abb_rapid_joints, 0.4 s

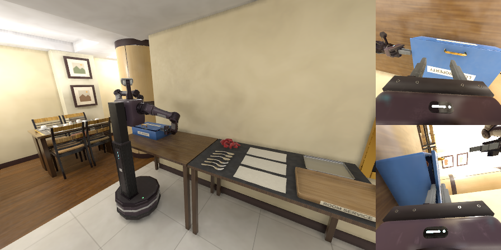R joints 54 66 -103 102 9 54 -37, 384 -94 132, 0 100 0, 7 0 100, 13. L joints 138 53 -103 138 -72 38 2, 318 119 327, 0 -21 -98, 0 98 -21, 61. Torso joints 748. Base. Camera -881 -1359 656, 80 54 -26, 55 -83 -3
T_ROB_R: MoveAbsJ [54.2,66.4,-102.9,102.0,8.9,54.5,-36.7], vmax, fine, tool0;
T_ROB_R: g_MoveTo 12.8;
T_ROB_L: MoveAbsJ [137.8,53.5,-103.0,138.1,-71.8,38.1,1.6], vmax, fine, tool0;
T_ROB_L: g_MoveTo 60.6;
Set_torso [747.6];
Set_base [0.0,0.0,0.0];

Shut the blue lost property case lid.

T_ROB_R: MoveAbsJ [53.9,66.7,-102.8,101.7,9.3,55.3,-36.8], vmax, fine, tool0;
T_ROB_R: g_MoveTo 12.4;
